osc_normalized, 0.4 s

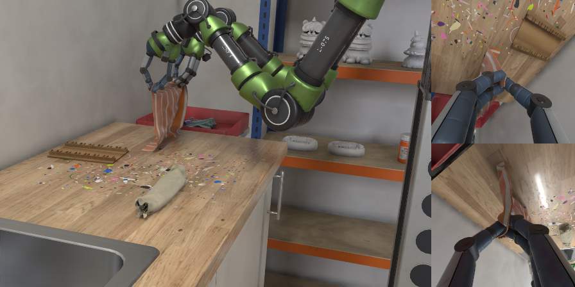R 643 -151 1095, 26 37 -89, -91 40 -9, 0, tips 0 -6 146, 12 5 148, -12 6 147. L 634 58 1109, 30 -13 -95, 88 41 22, 0, tips 0 5 146, 12 -5 147, -12 -4 147. Base. Camera 76 1323 1330, 27 -92 -27, -95 -29 5

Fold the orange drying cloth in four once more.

[-0.156, 0.001, -0.126, -0.004, -0.035, -0.022, 1.00, 0.000, 0.000, 0.000, 0.000, 0.000, 0.000, 0.000, 0.000, 0.000, -0.163, -0.004, -0.138, 0.012, -0.053, -0.030, 1.00, 0.000, 0.000, 0.000, 0.000, 0.000, 0.000, 0.000, 0.000, 0.000, 0.000, 0.000, 0.000]
